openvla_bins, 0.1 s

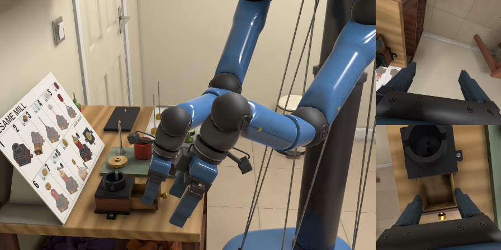R -102 178 1199, -33 84 43, 5 -44 89, 71. L -21 161 903, -45 83 33, 5 39 -92, 94. Base. Camera 1592, -1 -90 -44

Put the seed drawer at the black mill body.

123 128 129 129 130 129 165 128 128 128 128 128 128 255 128 128 128
